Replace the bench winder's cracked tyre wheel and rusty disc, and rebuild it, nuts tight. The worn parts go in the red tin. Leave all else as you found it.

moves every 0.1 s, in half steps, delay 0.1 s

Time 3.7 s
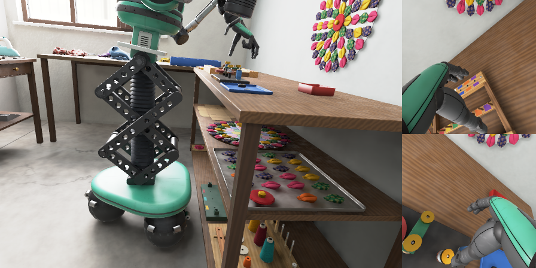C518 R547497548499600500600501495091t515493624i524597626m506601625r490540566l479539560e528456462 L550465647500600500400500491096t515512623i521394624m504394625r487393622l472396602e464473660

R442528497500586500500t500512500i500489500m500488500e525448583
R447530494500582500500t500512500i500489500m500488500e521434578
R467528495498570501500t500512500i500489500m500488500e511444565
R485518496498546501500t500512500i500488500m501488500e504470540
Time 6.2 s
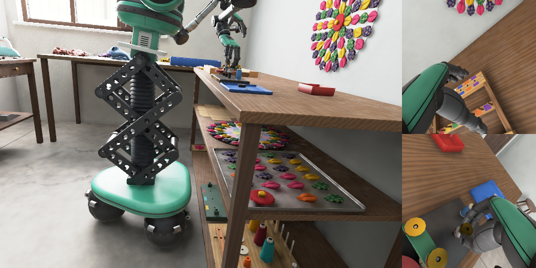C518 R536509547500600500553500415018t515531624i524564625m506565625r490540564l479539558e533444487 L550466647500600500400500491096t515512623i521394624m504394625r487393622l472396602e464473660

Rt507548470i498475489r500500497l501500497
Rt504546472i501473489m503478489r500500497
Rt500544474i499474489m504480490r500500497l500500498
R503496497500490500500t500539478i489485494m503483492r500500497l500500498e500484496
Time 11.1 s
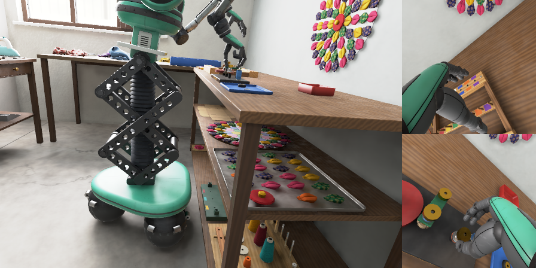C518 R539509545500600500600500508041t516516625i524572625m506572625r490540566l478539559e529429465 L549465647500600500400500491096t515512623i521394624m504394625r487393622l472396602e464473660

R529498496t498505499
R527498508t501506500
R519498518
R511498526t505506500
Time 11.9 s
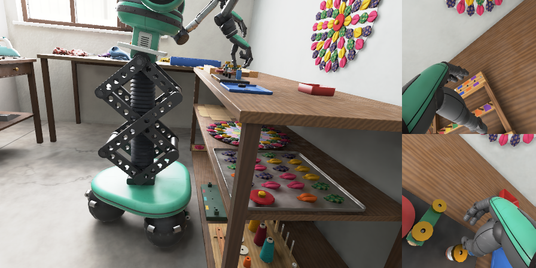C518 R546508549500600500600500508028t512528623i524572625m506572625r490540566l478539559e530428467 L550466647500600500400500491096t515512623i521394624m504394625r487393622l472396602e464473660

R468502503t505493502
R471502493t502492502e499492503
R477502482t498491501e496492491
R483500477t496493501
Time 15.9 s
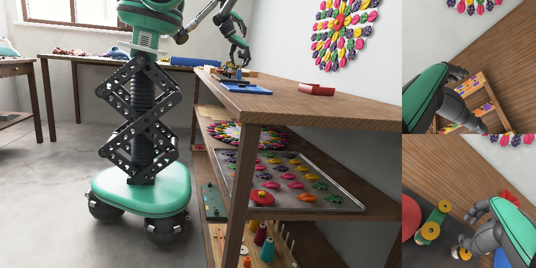C518 R544508551500600500600500508029t519528623i524572625m506572625r490540566l478539559e530429469 L550466648500600500400500491096t515512623i521394624m504394625r487393622l472396602e464473660

R477500488t496495501e498498496
R482500479t494493501e495494485
R488500472t493493501e493496479
R500500470t492495501
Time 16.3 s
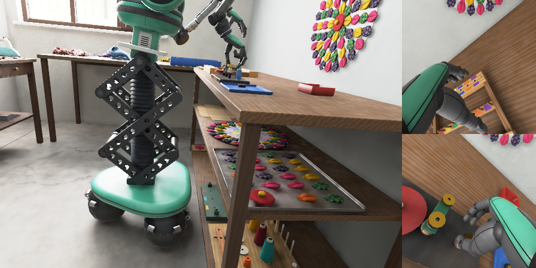C518 R539508549500600500600500508032t521524624i524572625m506572625r490540566l478539559e530427469 L550466648500600500400500491096t515512623i521394624m504394625r487393622l472396602e464473660

R514500472t491499500
R524500481t493503500
R530500489t496506499
R529498501t499506499
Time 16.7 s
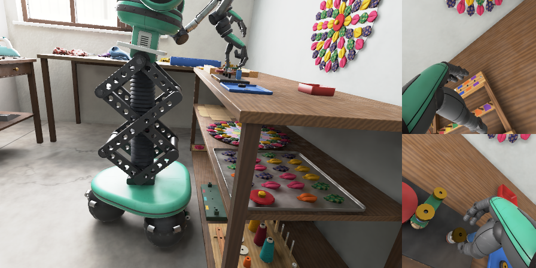C518 R541508544500600500600500508040t511516625i524572625m506572625r490540566l478539559e528427463 L550465647500600500400500491096t515512623i521394624m504394625r487393622l472396602e464473660

R523498512t502506499
R516498521t503504500
R507500527t506503500
R495500528t507501501
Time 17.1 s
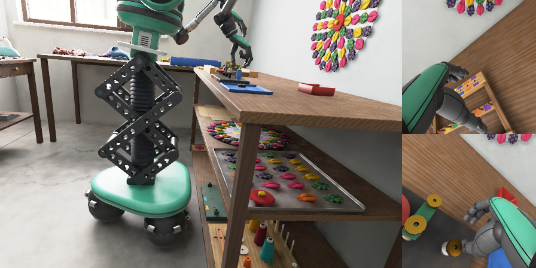C518 R546508545500600500600500508033t508524624i524572625m506572625r490540566l478539559e529428464 L550465647500600500400500491096t515512623i521394624m504394625r487393622l472396602e464473660

R485500526t508499501e507500527
R476502519t508496501e506498524
R471502508t506494501e503498516
R469500498t503492501
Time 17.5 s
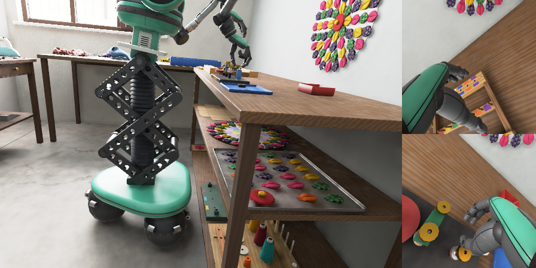C518 R545508551500600500600500508028t515529623i524572625m506572625r490540566l478539559e530428469 L550466647500600500400500491096t515512623i521394624m504394625r487393622l472396602e464473660

R472500486t500491501
R480502478t498493501
R491502474t496495501
R501500471t494497501
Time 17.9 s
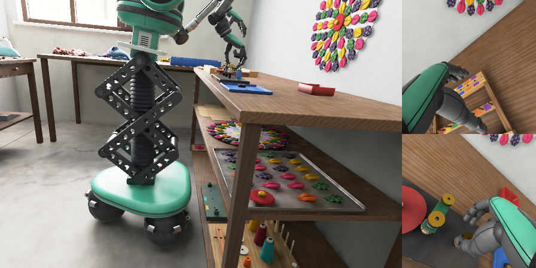C518 R539508549500600500600500508035t521522624i524572625m506572625r490540566l478539559e530428468 L550466648500600500400500491096t515512623i521394624m504394625r487393622l472396602e464473660

R512500473t493500500
R523500482t492503499
R528498490t494506499
R530498500t496509499e498496496
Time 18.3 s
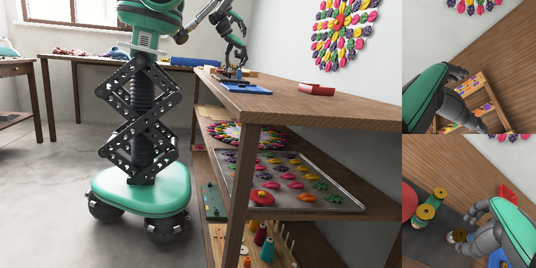C518 R540508544500600500600500508043t515514625i524572625m506572625r490540566l478539559e528428463 L549465647500600500400500491096t515512623i521394624m504394625r487393622l472396602e464473660

R527498512t500510499e502494510
R518498523t503511499
R510498528t505509499
R497498529t508506500
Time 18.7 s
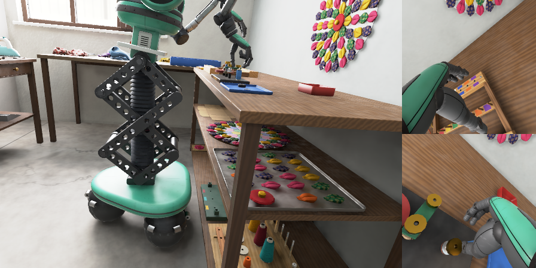C518 R546508545500600500600500508035t508521624i524572625m506572625r490540566l478539559e529427464 L550465647500600500400500491096t515512623i521394624m504394625r487393622l472396602e464473660

R486498528t508501500
R478500520t508497501
R472500510t506494501
R471500497t502494501
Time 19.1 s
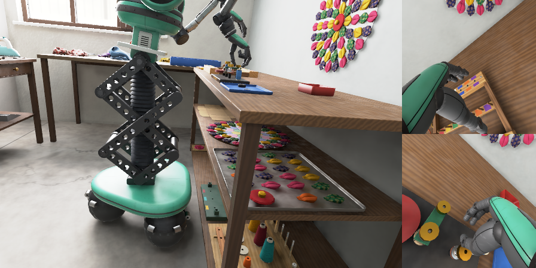C518 R544508551500600500600500508027t516530623i524572625m506572625r490540566l478539559e530428469 L550466647500600500400500491096t515512623i521394624m504394625r487393622l472396602e464473660

R472500486t499492501e498492494
R471500478t497494501
R470498476t495494501
R482498484t494496501
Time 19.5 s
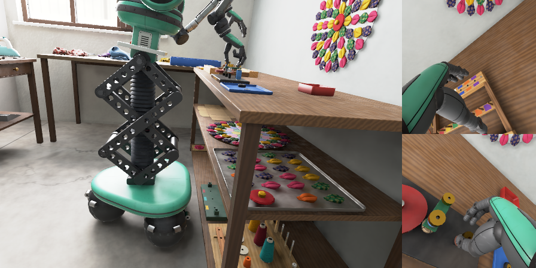C518 R538508549500600500600500508033t520523624i524572625m506572625r490540566l478539559e530427469 L550465648500600500400500491096t515512623i521394624m504394625r487393622l472396602e464473660

Rt497500500
Rt499502500
hold
hold
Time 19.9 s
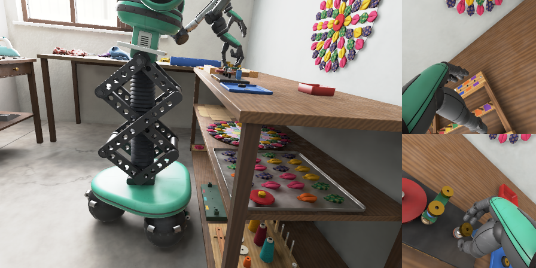C518 R536508546500600500600500508036t515521625i524572625m506572625r490540566l478539559e529427467 L550466647500600500400500491096t515512623i521394624m504394625r487393622l472396602e464473660

R518500490
R533500481
R534500483
R532500488
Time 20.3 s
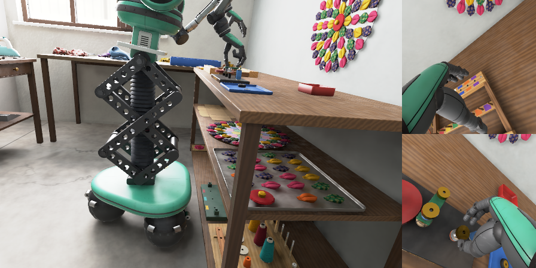C518 R539508545500600500600500508038t515519625i524572625m506572625r490540566l478539559e529427464 L550465647500600500400500491096t515512623i521394624m504394625r487393622l472396602e464473660

R530500500t501507499
R527498512t502509499
R520498522t504510499e505494517
R512498528t507509499
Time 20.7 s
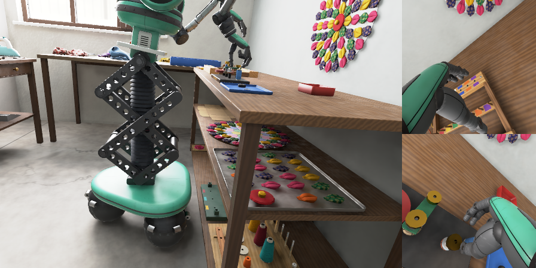C518 R545508544500600500600500508038t510518624i524572625m506572625r490540566l478539559e528428462 L550465647500600500400500491096t515512623i521394624m504394625r487393622l472396602e464473660

R498500531t508505499
R486500528t507501500
R478500520t504498501
R475500508t502496501
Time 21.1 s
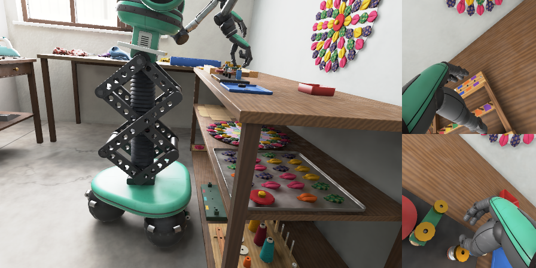C518 R546508550500600500600500508028t517529623i524572625m506572625r490540566l478539559e530427468 L550466647500600500400500491096t515512623i521394624m504394625r487393622l472396602e464473660

R473500499t499495501
R474500490t497494501
R469500479t495493501
R469500474t495500500i500497500m500498500e495494485
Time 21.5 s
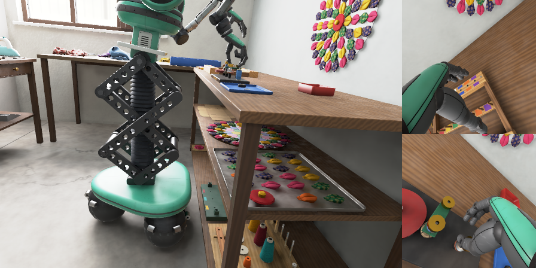C518 R540508550500600500600500508032t520525624i524572625m506572625r490540566l478539559e530428469 L550466648500600500400500491096t515512623i521394624m504394625r487393622l472396602e464473660

R480500480t496500500i500495500m500496500e496494491
Ri500495500m500496500e498496496
Ri500494500m500496500
Rm500496500
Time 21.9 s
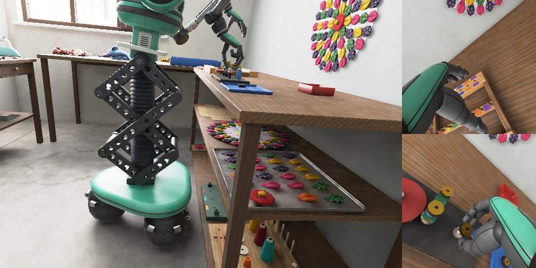C518 R536508546500600500600500508030t515523624i524567626m506568625r490540566l478539559e529427467 L550465647500600500400500491096t515512623i521394624m504394625r487393622l472396602e464473660

Ri500497500m500496500
Rt501507499i499498499m500498499
Rt501514497i499495498m500496498r500500498l501500498
Rt502520495i499491497m500493497r500500497l501500497
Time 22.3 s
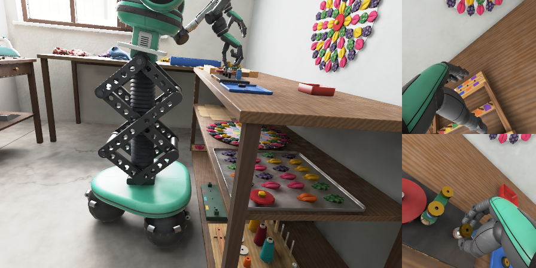C518 R536508546500600500600500508026t515523624i524564626m506564625r490540566l478539559e529427467 L550465647500600500400500491096t515512623i521394624m504394625r487393622l472396602e464473660

Rt501518495i499491497m500493497
R498498501500494500500i499490497m500492497r500500497l501500497
R500498500500462500500i498490497m500491497r500500497
R500498500500426500500l500500498e474484431
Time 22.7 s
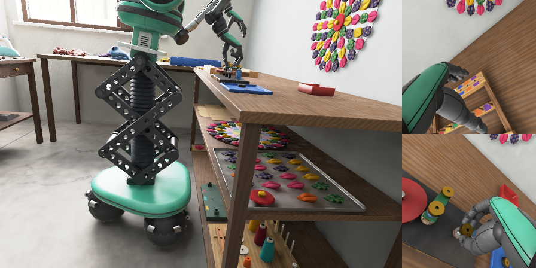C518 R536508547500600500600500510019t515529624i524562625m506564624r490540562l479539556e529427467 L550466647500600500400500491096t515512623i521394624m504394625r487393622l472396602e464473660

R499494498500410500500t503517495r500500497l500500498
R499490498501414497500
R500494500502446499500r500501497l500501498e479490461
R503496501502480499500
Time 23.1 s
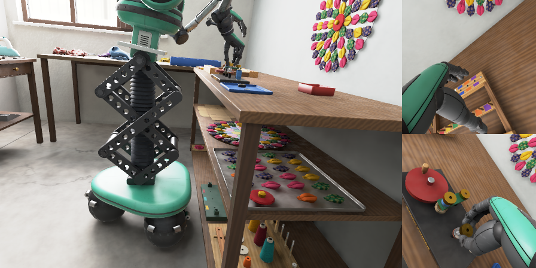C518 R536507546500600499577500564019t515529624i524562625m506563624r491540559l479539554e523424452 L550465647500600500400500491096t515512623i521394624m504394625r487393622l472396602e464473660

hold
Rr499501499l500501499
R499498498
R499490498
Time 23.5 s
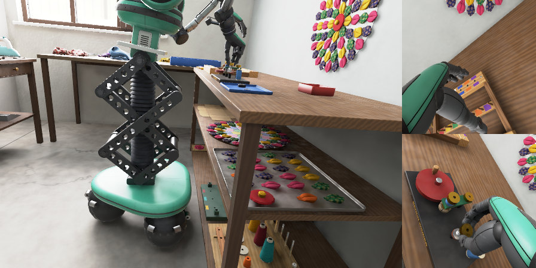C518 R536507547500600500571500571019t516528624i524562625m506563624r490541557l479540552e522423451 L550466647500600500400500491096t515512623i521394624m504394625r487393622l472396602e464473660

R504478498500504500500r500501499l500501499
R534470494501526502500
R570470485501546502500e499486507
R597490478500550500500e505492517
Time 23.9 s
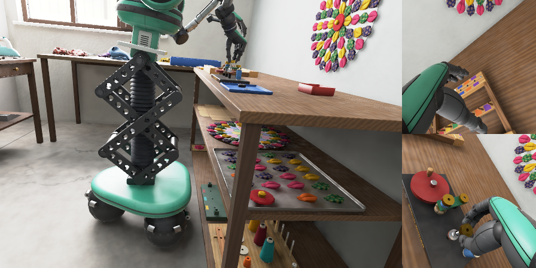C518 R539503546500600500576500564019t516528624i524562625m506563624r490542556l478542551e521421450 L550465647500600500400500491096t515512623i521394624m504394625r487393622l472396602e464473660

R612514476498546501500e514508522
R612534476500544500500e523522527
R599556477500544500500e526538535
R573574483499540498500e528546540
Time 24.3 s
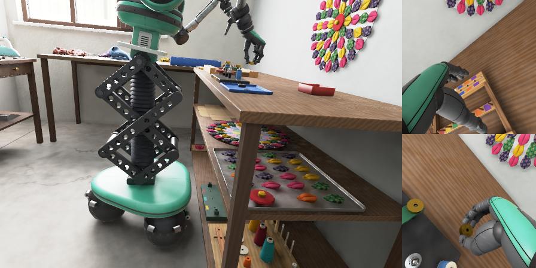C518 R562505541499600500594501533019t516528624i524562625m506563624r490542556l478542551e524422454 L550465647500600500400500491096t515512623i521394624m504394625r487393622l472396602e464473660

R546580491499534498500e525544544
R519570494499522498500
R504548500
R497536499
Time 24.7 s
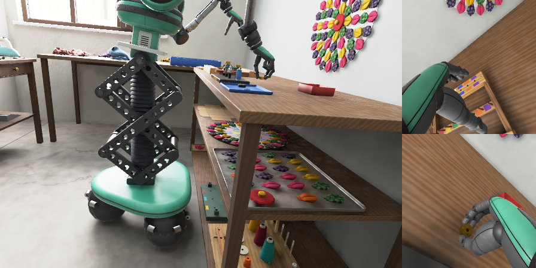C518 R573520538499600500600501509019t516528624i524562625m506563624r490542556l478542551e529431462 L550466647500600500400500491096t515512623i521394624m504394625r487393622l472396602e464473660

R497526499
R500514500
hold
hold
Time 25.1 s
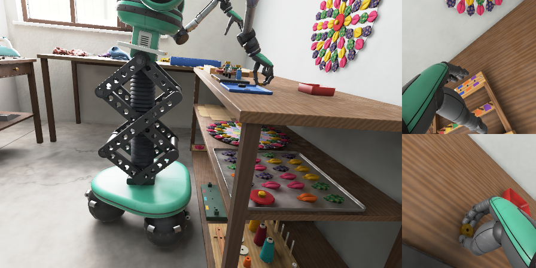C518 R573526538500600500600500509019t516528624i524562625m506563624r490542556l478542551e529435463 L550465647500600500400500491096t515512623i521394624m504394625r487393622l472396602e464473660

hold
R500498500t501513496i499493498m499494497r500501500
Rt500505499i500498499m500498499r500501500
Rt500499500i500501500m500501500r500499500
Rt500499500i500501500r500499500
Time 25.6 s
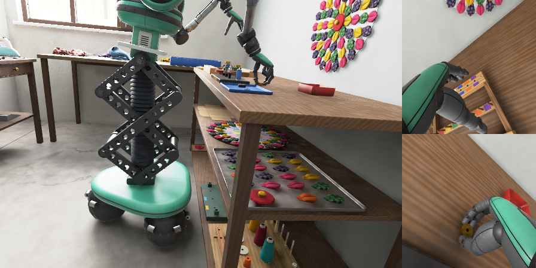C518 R573526538500600500600500509020t515528624i524563625m506564624r490543556l478542551e529435463 L550466647500600500400500491096t515512623i521394624m504394625r487393622l472396602e464473660

Rt500498500i500502500m500502500
Rt500498500i500502500m500502500
Rt500497500i500504500m500504500
Ri500504500r500500501l500499501
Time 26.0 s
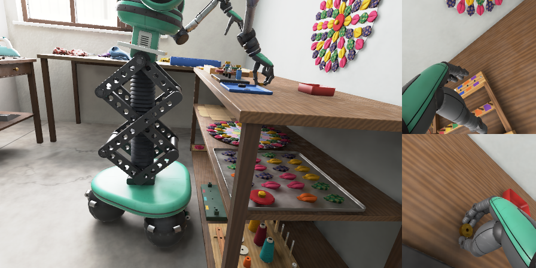C518 R573526538500600500600500509025t515525624i524565625m506566625r490542556l478542551e529435463 L550466647500600500400500491096t515512623i521394624m504394625r487393622l472396602e464473660

Rt500499500i500504500m500503500r500498503
Rr500499506l501498505
Ri500502500r500499504l501499504
Rr500500503
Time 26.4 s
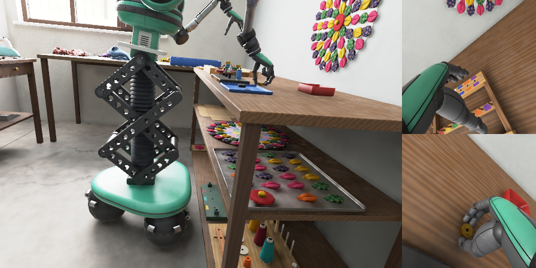C518 R573526538500600500600500509031t515524624i524569625m506569625r490540560l478540554e529435463 L550466647500600500400500491096t515512623i521394624m504394625r487393622l472396602e464473660

Rr500500502l501499503
hold
Rr500500502l500499503
R499496498r500500502
R499488498m500501500r500500502
R498478501r500500502l500501501
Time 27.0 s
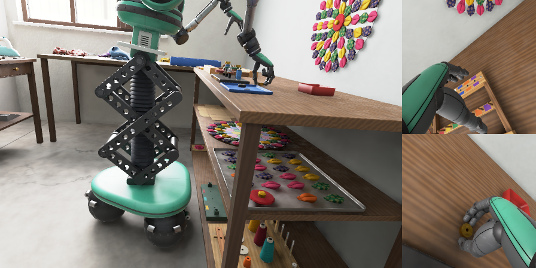C518 R573525538500600500600500509031t515524624i524570625m506570625r490540564l479539558e529435463 L550466647500600500400500491096t515512623i521394624m504394625r487393622l472396602e464473660

R498470501
R498462501t500502500i500498500m500498500e495474493
R485440505t500504500i500496500m500496500e492462491
R465422509e487456486
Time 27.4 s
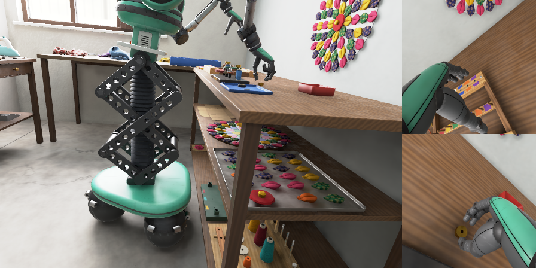C518 R573519538500600500600500509031t515524624i524570625m506570625r490540566l479539559e529432462 L550466647500600500400500491096t515512623i521394624m504394625r487393622l472396602e464473660

R434422513t499500500i500501500m500501500e486456488
R404436520t500505499i499498500m500498500r500500499l500500499e490462498
R387456525t500500501i500499500m500499500r499500500l500499500e495468513
R385476526t500503500e502476525
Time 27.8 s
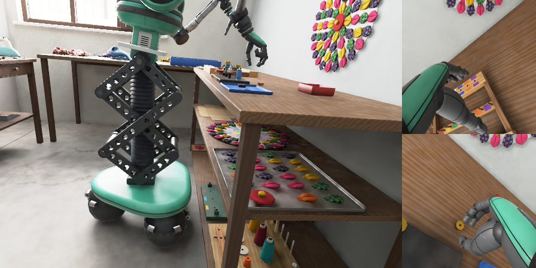C518 R559504541501600500600499509026t515527624i524568625m506568625r490540566l479539559e526423459 L550465647500600500400500491096t515512623i521394624m504394625r487393622l472396602e464473660

R397504523t501510498i500495499m500495499r500500498l501500498e511496535
R417522519t500502499i500499500m500499500r500500501l501500500e515506539
R450526511t501508498i499497499m500497499r500500499l500501499
R485514505t499494502i500502501m500502501r500500501l500500501
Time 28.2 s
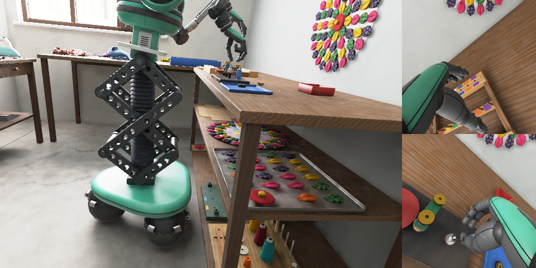C518 R537503546501600500600499509014t516534623i524563625m506564624r490540565l479539558e528421466 L550466647500600500400500491096t515512623i521394624m504394625r487393622l472396602e464473660

R498508501r500500501l500500501
hold
Rt500497500
R500498500
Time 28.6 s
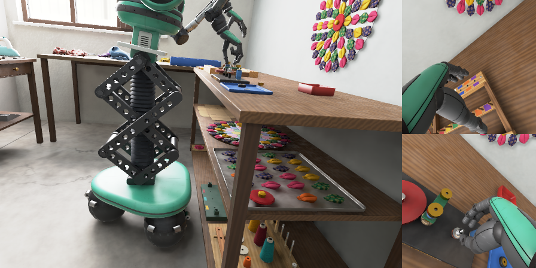C518 R535505547500600500600500509021t515529625i524565625m506565625r490540566l479539560e528422468 L550466647500600500400500491096t515512623i521394624m504394625r487393622l472396602e464473660

hold
hold
R499506498
R501512497
R499520498
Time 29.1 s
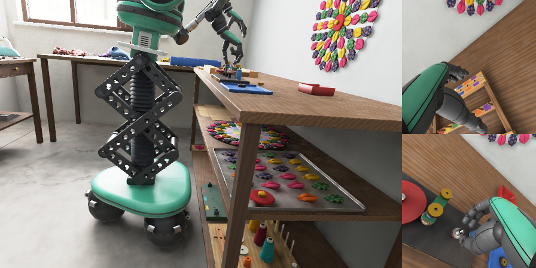C518 R535506546500600500600500509022t515528624i524565626m506565625r490540566l479539560e528422468 L550466647500600500400500491096t515512623i521394624m504394625r487393622l472396602e464473660

R500526500
R500526500
R500522500
R500512500
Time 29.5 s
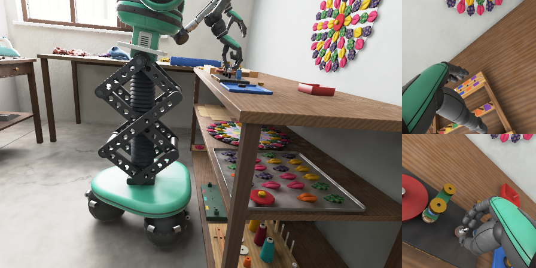C518 R535511546500600500600500509022t515528624i524565626m506565625r490540566l479539560e530425469 L550466647500600500400500491096t515512623i521394624m504394625r487393622l472396602e464473660

hold
hold
Rt500503500i500497500m500498500
Rt500505500i500495500m500495500
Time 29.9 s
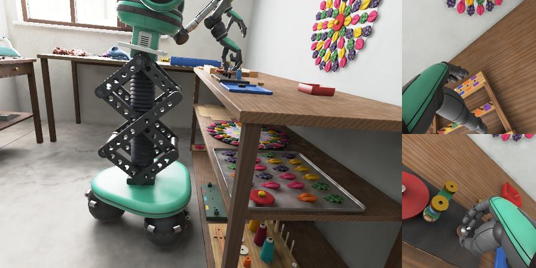C518 R535512546500600500600500509022t515528624i524565626m506565625r490540566l479539560e530426470 L550465647500600500400500491096t515512623i521394624m504394625r487393622l472396602e464473660

Ri500494500
Rt500504500i500495500m500495500
Rt500500499i500499500m500499500
Rt500504499i500497499m500498499r500500499l500500499
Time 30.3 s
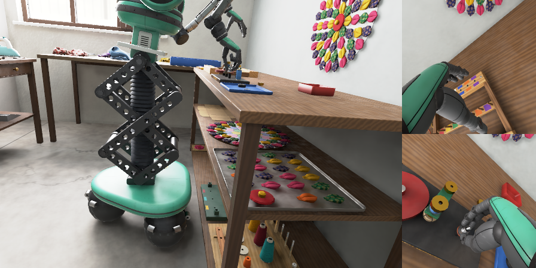C518 R535512546500600500600500509011t515533624i524559626m506560625r490540566l479539560e530426470 L550466647500600500400500491096t515512623i521394624m504394625r487393622l472396602e464473660

Rt500501500i500499500m500498500l501500500
Rt500501500i500498500m500499500
Rt500504499i499497499m500498499r500500499l500500499
Rt501509497i499495498m500496498r500500497l500500497
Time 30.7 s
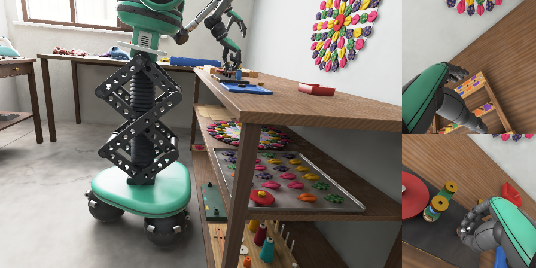C518 R535512546500600500600500509009t515534624i524558626m506559625r490540566l479539559e530426470 L550466647500600500400500491096t515512623i521394624m504394625r487393622l472396602e464473660

Rt501509497
Rt501509497m500495498r500500497l501501497
Ri499496499r500500497
Rt501508498l501501498
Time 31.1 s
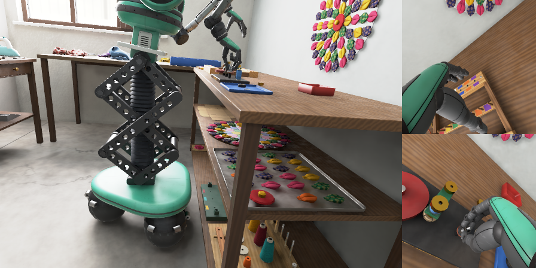C518 R535512546500600500600500509006t515536623i523557625m507558624r490540562l479540556e530426470 L550466647500600500400500491096t515512623i521394624m504394625r487393622l472396602e464473660

Rr500500497l500500498
R500498500l500500498
R500486500
R500470500r500501498l500501498e494480492
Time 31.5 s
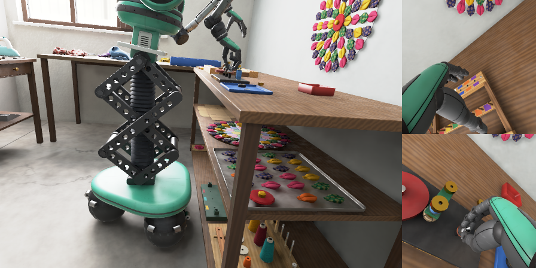C518 R535512546500600500600500509006t515536623i523556625m507558624r490540559l479540553e530426470 L550466647500600500400500491096t515512623i521394624m504394625r487393622l472396602e464473660

R497460499e492472491
R504456500e492474486
R534460503r500501499l500501499e490482482
R568468506t501506498i500497499m499497499e492488482
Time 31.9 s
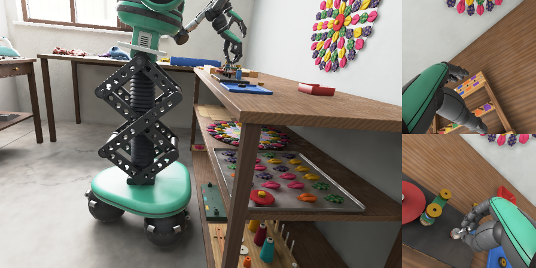C518 R537503546500600500600500509006t515536623i523557625m507557624r490541557l478541552e528421467 L550465647500600500400500491096t515512623i521394624m504394625r487393622l472396602e464473660

R595490509t501504498m499498499e499502492
R611512511r499501499e506512504
R611540509t501505499e512530512
R599558507t501506499r500501499e516542521
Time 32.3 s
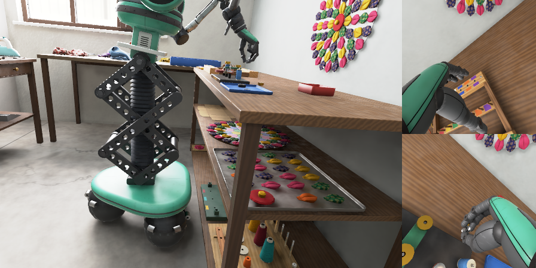C518 R558503548500600500600500509006t515536623i524557625m506557624r490542556l478542551e528421466 L550466647500600500400500491096t515512623i521394624m504394625r487393622l472396602e464473660

R570572507t501508498i499496499m500497499e516544526
R541580504e514548522
R518568501t501508497i499495498m500496498e510540518
R504552500i499494498m500495499
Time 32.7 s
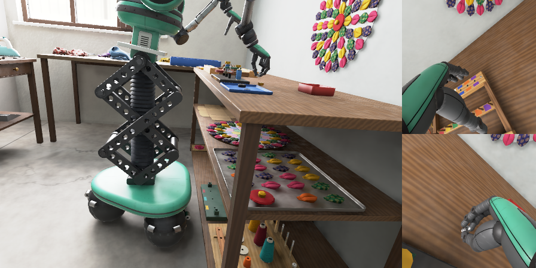C518 R571519549499600499600501509005t515537623i524557625m506557624r490543556l478542551e531431471 L550466647500600500400500491096t515512623i521394624m504394625r487393622l472396602e464473660

R500536500
R497528499
R497514499
hold
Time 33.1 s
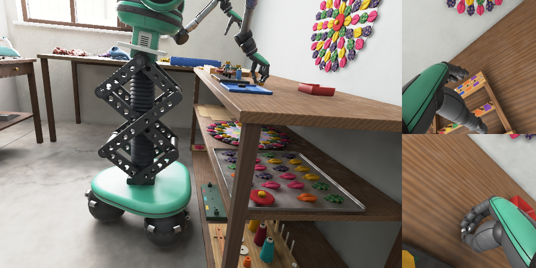C518 R572526549500600500600500509004t515536623i524556625m506556625r490543556l478542551e532436473 L550465647500600500400500491096t515512623i521394624m504394625r487393622l472396602e464473660

hold
R500500500
R500498500t501507499i499497499m500498499
Rt500502500i500499500m500499500
Rt500499500i500501500m500501500
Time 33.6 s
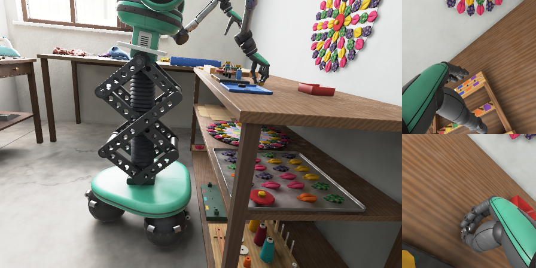C518 R572526549500600500600500509005t515536623i524556625m506556625r490543556l478542551e532436473 L550466647500600500400500491096t515512623i521394624m504394625r487393622l472396602e464473660

Ri500501500m500501500
Rt500498500i500502500m500502500
Rt500498500i500503500m500503500
Rt500494500i500507500m500507500r500499501l500499501
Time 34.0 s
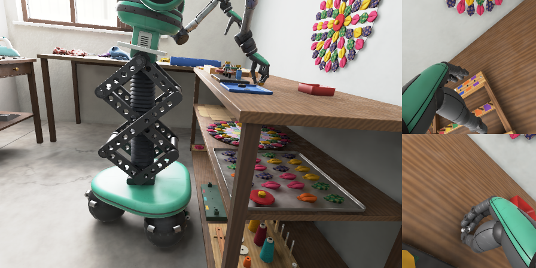C518 R572526549500600500600500509008t514534624i524557625m506558625r490543556l478542551e532436473 L550466647500600500400500491096t515512623i521394624m504394625r487393622l472396602e464473660

Ri500507500r500497503l500500503
Rm500505500r500498506l500499504
Rt501499501i499502500l501497504
Rr500500503l501498505
